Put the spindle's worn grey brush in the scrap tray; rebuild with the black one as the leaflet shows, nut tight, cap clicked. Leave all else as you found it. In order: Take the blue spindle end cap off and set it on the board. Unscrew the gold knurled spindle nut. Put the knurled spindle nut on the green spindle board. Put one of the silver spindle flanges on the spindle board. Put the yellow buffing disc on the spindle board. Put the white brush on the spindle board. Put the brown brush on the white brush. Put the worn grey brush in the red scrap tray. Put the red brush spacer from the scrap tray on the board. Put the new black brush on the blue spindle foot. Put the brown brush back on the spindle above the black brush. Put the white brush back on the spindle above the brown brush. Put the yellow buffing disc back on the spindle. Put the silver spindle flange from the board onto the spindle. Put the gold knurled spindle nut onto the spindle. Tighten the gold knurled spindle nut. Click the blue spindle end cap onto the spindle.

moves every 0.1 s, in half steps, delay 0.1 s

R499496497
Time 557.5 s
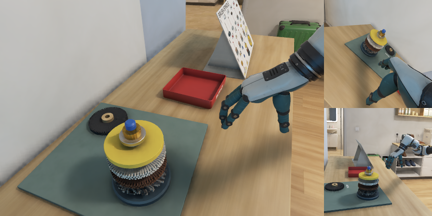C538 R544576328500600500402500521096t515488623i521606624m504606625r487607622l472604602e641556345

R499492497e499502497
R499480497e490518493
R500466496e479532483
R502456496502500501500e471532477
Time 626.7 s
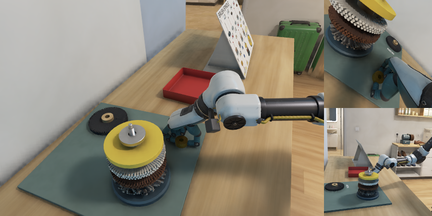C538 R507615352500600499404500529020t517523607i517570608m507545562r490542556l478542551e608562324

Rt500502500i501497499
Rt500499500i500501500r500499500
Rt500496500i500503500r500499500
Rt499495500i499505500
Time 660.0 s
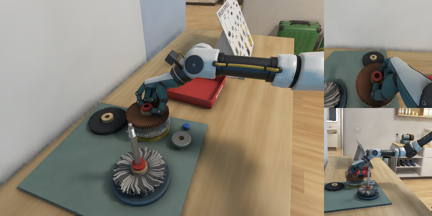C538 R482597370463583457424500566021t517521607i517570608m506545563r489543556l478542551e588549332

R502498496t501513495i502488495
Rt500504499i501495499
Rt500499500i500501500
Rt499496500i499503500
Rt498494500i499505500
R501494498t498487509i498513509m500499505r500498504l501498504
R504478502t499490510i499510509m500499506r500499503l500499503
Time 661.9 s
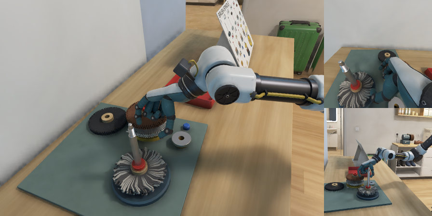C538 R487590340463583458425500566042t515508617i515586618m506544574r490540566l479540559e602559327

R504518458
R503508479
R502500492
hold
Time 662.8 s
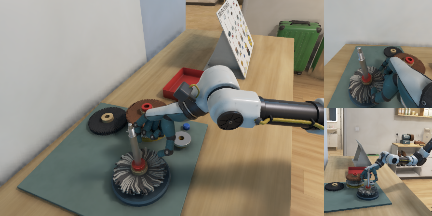C538 R485596330463583457424500566035t515512611i515581612m506544574r490540566l479540559e601565316

R478526472i501496497
R481522475t501505498i501496498
R487516481t501505499i501495500
R493510486t500505500i500495500
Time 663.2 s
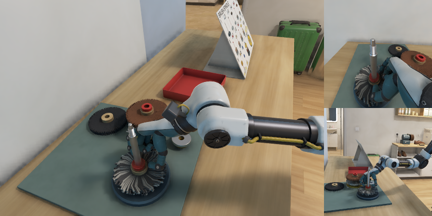C538 R481602325464583457424501566027t516517607i516576608m506544574r490540566l479540559e595567309

R496502494i500495500
R499498497t500501500i500495500
Ri500497499r500500499
Rt500507498i501492497m500500498r500500497l500500498
Rt501513496i502487494m500500497
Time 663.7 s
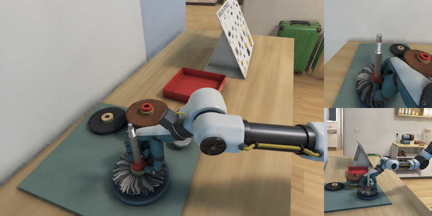C538 R479604324464583458425500566022t516521607i517571608m506544574r490540566l479540559e594568307

Rt501514496i502487494m500500497r500500497l501500497
Rt502517495i503484494m500500497r500500497
R501494498m500500497l501501498
R501484498m500500497r500500497l500500498
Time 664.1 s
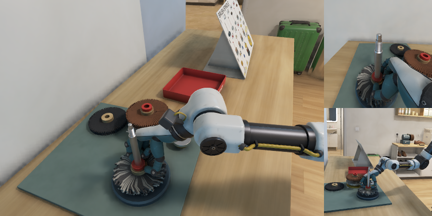C538 R479604323464583458425501566020t517522607i517570607m506544570r490540563l479540556e594568307

R499468497m500500497l500500498
R499440497m500500497r500501497l500500498
R500414496
R500396496m500500497r500501497l500501498
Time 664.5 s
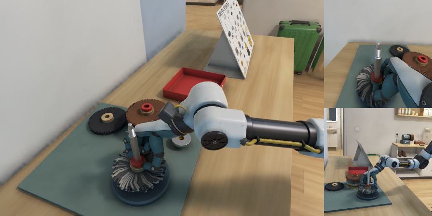C538 R479598324464583458425501566020t516521607i517570608m506544567r490540560l479540554e594567308

R500386496
R499386497
R499392497m500501499r500501499l500501499
R500404496
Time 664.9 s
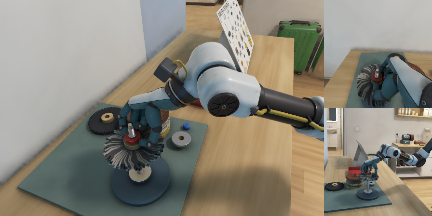C538 R479578324464583458425500566020t516522607i517570608m506544564r490541557l478541552e591564313

R499420497
R501436498r500502499
R503450499
R503468499
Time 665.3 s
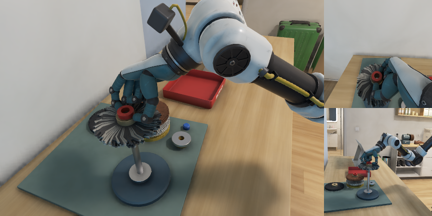C538 R479561323464583458425501566021t517522607i517570608m506545563r490542556l478542551e587560317

hold
R502494496
hold
hold
B500497496
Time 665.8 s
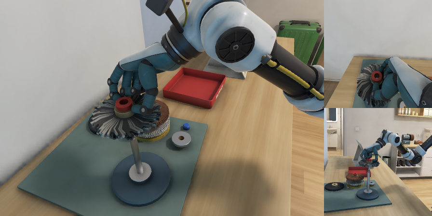C538 R479558323464583458425501566021t517522607i517570608m506545563r490543556l478542551e585559318

B498490484
B496481467
B494472452
B492465442
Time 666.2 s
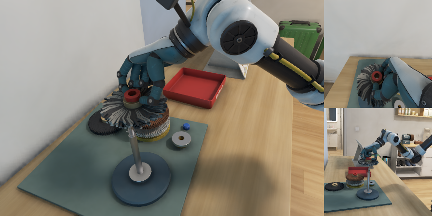C538 R484558334462583460428500569021t517522607i517570608m506545563r490543556l478542551e591558324

B491461435
B492462435
B492465441
B493472452
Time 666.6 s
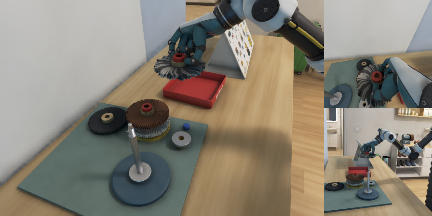C538 R511558375455583467442501582021t517522607i517570608m506545563r490543556l478542551e613558344

B496480466
B498490482
hold
hold
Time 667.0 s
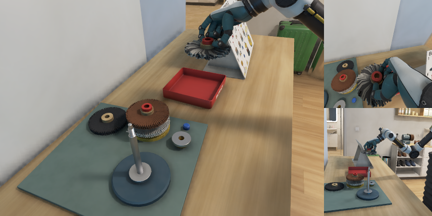C538 R530558394451583472451501587021t517522607i517570608m506545563r490543556l478542551e627559353

hold
hold
hold
hold
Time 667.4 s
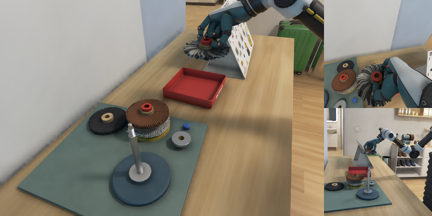C538 R529558394452583473451500587021t517522607i517570608m506545563r490543556l478542551e627559353

hold
hold
R499510506500506500500
R498528519500512500500
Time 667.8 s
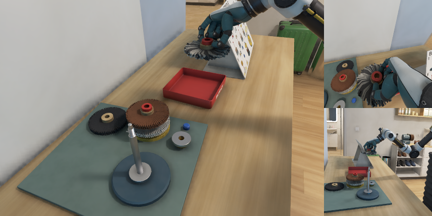C538 R529558394452583472451501587021t517522607i517570608m506545563r490543556l478542551e627559353

R495550533500520500500
R490566544502524501500
R490578550502530501500
R490584555502532501500
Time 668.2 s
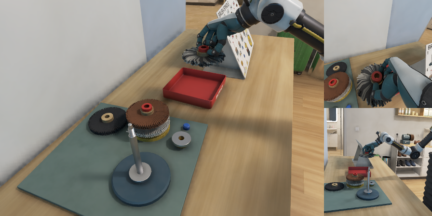C538 R527568401448583478462501593021t517522607i517570608m506545563r490543556l478542551e625561350

R490584555502532501500
R488584554502532501500
R489580552502532501500
R489572546502530501500
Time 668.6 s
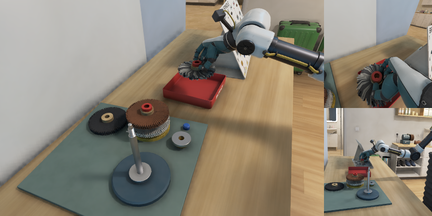C538 R525586413445583490484501599021t517522607i517570608m506545563r490543556l478542551e619562345

R493554534502524501500
R496534522502516501500
R499514511
hold
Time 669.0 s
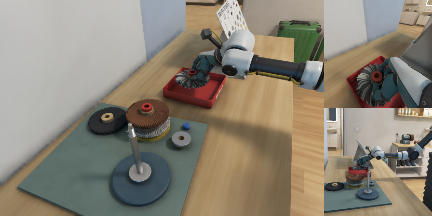C538 R523599422444583500500500600021t517522607i517570608m506545563r490543556l478542551e611559343

R501496498
hold
hold
R502512501501502498500
R502532501
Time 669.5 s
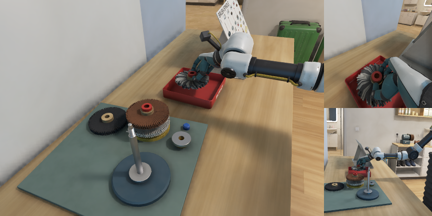C538 R523600422444583501501500600021t517522607i517570608m506545563r490543556l478542551e611559343

R502548501
R502548501
R503538499
R503524495
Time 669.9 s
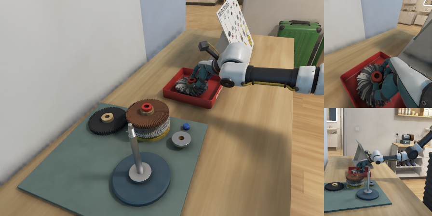C538 R523609423445583501502500600021t517522607i517570608m506545563r490543556l478542551e608557343

R502508496t502517493i502485493
hold
hold
R502496496
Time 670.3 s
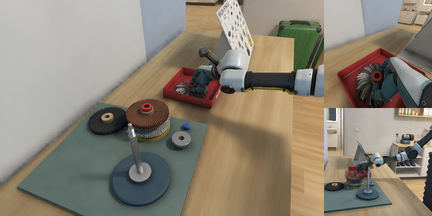C538 R523613423444583501502500600021t517522607i517570608m506545563r490543556l478542551e607557343

hold
Rt501509497i501492497
R501496498t499500500i500499500
Rt500498500i500502500
Rt499496500i500504500
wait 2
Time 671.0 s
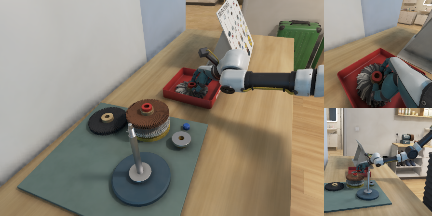C538 R523613423445583501502500600025t517519607i517573608m506545563r490543556l478542551e606557343

R499490497t500501500i500501500m500499504r500499502l500499501
R496482498t500501499m500500506r500498506l501498505
R495482497i500500499m500500506r500498504l500498504
R496486498m500500506r500498507l500500504
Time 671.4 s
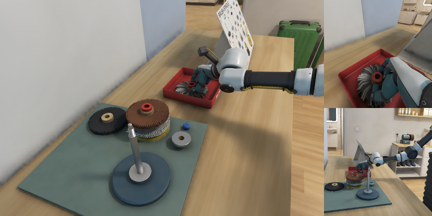C538 R522611423445583501502500600026t517519607i517574608m506544568r490542559l478540554e606557343

Rm500499505l500499504
Rm500499504r500499505l501499504
hold
hold
hold
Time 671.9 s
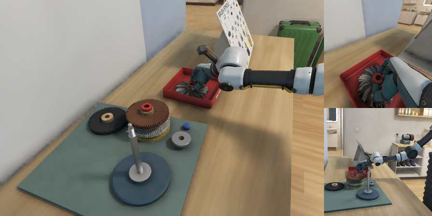C538 R522611423444583501502500600025t517519606i517574607m506543574r490540566l479539559e606556343

R504496497
hold
R504496497
hold
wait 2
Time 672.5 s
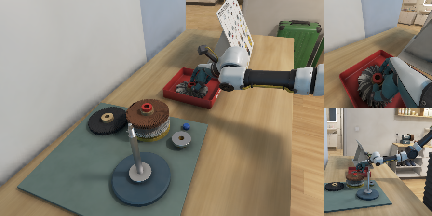C538 R522611423445583501502500600025t517519606i517574607m506543574r490540566l479539559e606557343

Rt500505500i500495500
hold
Ri500495500
Ri500495500
Rt500502500i500495500
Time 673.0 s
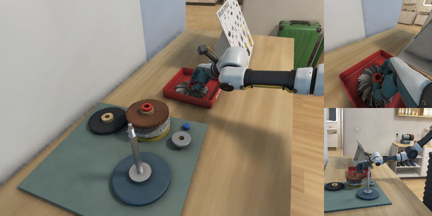C538 R522611423445583501502500600018t517523606i517569607m506543574r490540566l479539559e606557343

Rt501502500i501495500
Rt500499500i500499500
Rt500502499i500498499m500500499r500500499
Rt500506498i501495497m500500497r500500497l500500498
Rt500508498i501493497l501500497
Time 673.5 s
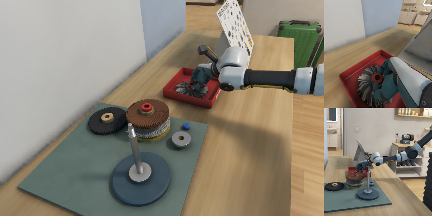C538 R522611423444583501502500600016t517524606i517566608m506543574r490540566l479539559e606557343

Rt500506498m500500497r500500497
Rt501508498i502491497m500500497r500500497l501501497
Rm500500497r500500497
Rm500500497r500500497l500500498
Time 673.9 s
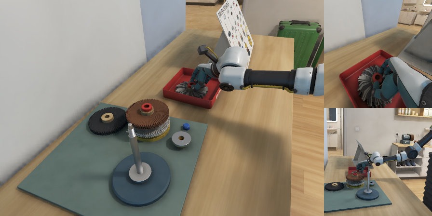C538 R522611423444583501502500600014t517526607i517566608m506543570r491540562l479539556e606557343

Rt500507497i501491496m500500497r500500497l500500498
hold
Rm500500497r499501498l500501498
hold
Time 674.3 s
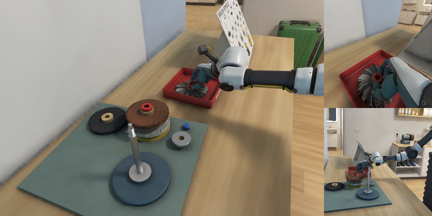C538 R522611423444583501502500600014t517526607i518566608m506543566r491540559l479540553e606557343

hold
Rm500501498r500501499l500501499
R501494498
R501490498
R501488498m500501500r500501499l500501499
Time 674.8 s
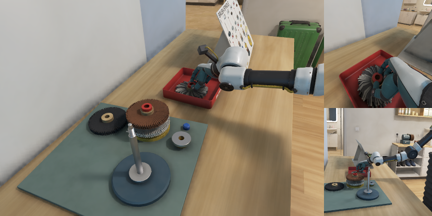C538 R522611423445583501502500600014t517526607i518566608m506544563r490541557l478541551e606557343

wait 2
Rr500502499
hold
R502492496
R502474496
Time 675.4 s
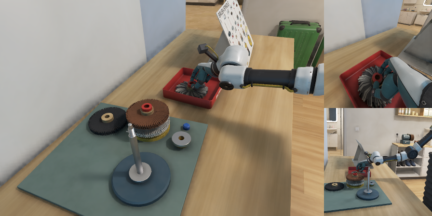C538 R522610423445583501502500600015t517526607i518566608m506545563r490543556l478542551e607557343

R503452499
R507424503
R514404509
R522392515
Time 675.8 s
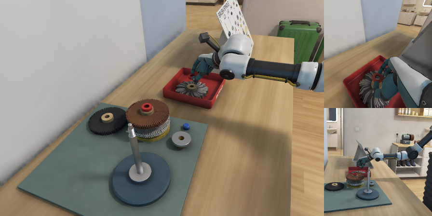C538 R523599424444583502502499600015t517526607i518566608m506545563r490544555l478542551e609558344

R528388520
R532388522
R531390523
R531390523
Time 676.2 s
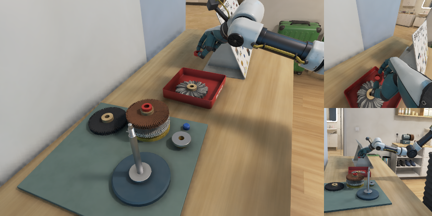C538 R529577428444583502502499600015t517526607i518566608m506545563r490544555l478542550e615556350

R531390523
R531392523
R530400521
R524420516
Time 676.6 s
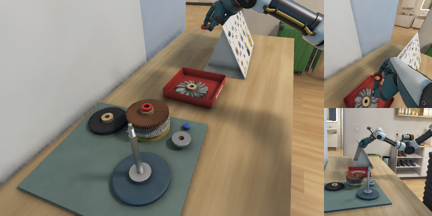C538 R535555434444583502502499600015t517526607i518566608m506545563r490544555l478542550e618550359

R515442509
R509468504
hold
hold
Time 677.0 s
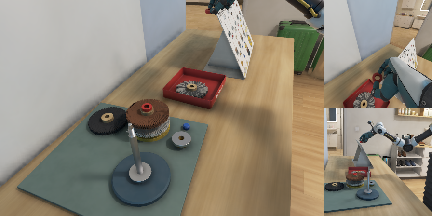C538 R538546436444583501502500600015t517526607i518566608m506545563r490544555l478542550e619545364

hold
B500500502
B499498510
B498496520
B497495531
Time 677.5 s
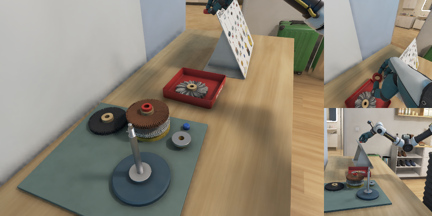C538 R534546434444583500500500600015t517526607i518566608m506545563r490544555l478542550e618545365

B496493541
B495491550
B495490558
B495489564
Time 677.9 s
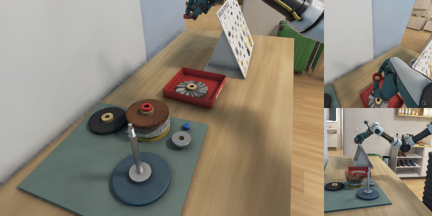C538 R515546423445583493487500599015t517526607i518566608m506545563r490544555l478542550e608545365

B494488570
B494487575
B494487578
B493486580
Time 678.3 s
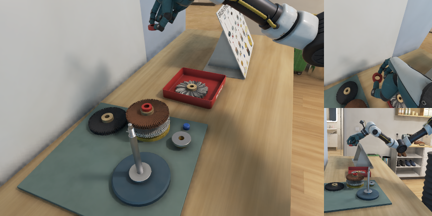C538 R487546398448583481466500594015t517526607i518566608m506545563r490544555l478542550e591545361

B493486579
B493487577
B494488573
B494488568
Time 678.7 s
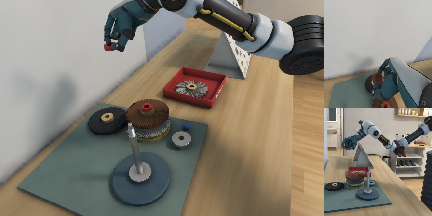C538 R463546365454583469444500583015t517526607i518566608m506545563r490544555l478542550e573545354

B495489563
B495491555
B496492547
B497493537
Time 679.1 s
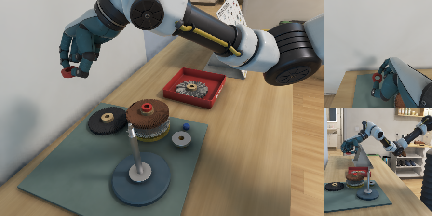C538 R450546335460583461430500572015t517526607i518566608m506545563r490544555l478542551e560545344

B498495526
B498498516
B499499507
hold
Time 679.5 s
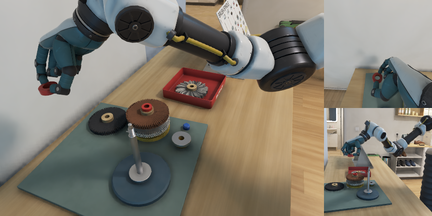C538 R447546324463583459425500566015t517526607i518566608m506545563r490544555l478542551e555545339

hold
hold
hold
hold
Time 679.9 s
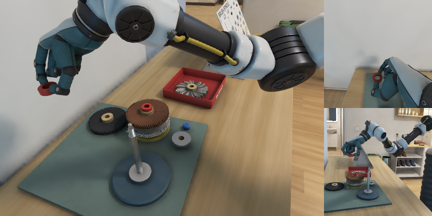C538 R447546324463583459425500566015t517526607i518566608m506545563r490544555l478542550e555545339

hold
R503500499
R503512499e498514504
R503528499e498532504
R503544499e497546505
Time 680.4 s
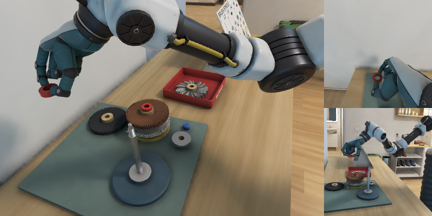C538 R447548324463583459425499566015t517526607i518566608m506545563r490544555l478542550e555546339

R503550499500500500500t499507497e499548506
R503548499e501548507
R504540497e497544507
R504536497e497544507
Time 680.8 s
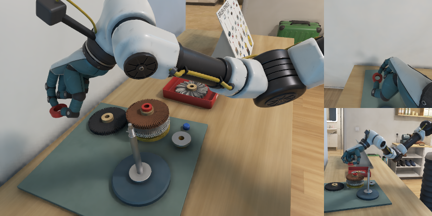C538 R447559324463583459425500566015t517526607i518566608m506545563r490544555l478542550e555556340

R503536499500500500500e497542507
R503538499e496542509
R503534499e496542509
R503536499e496544509
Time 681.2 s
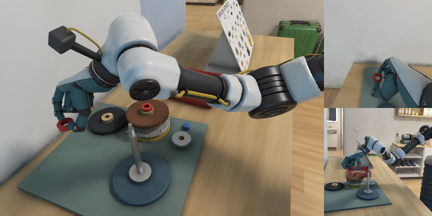C538 R447568324463583459425500566015t517526607i518566608m506545563r490544555l478542550e554565341

R503536499e495544511
R503536499e497544512
R504532500e494542513
R504518500e491536514
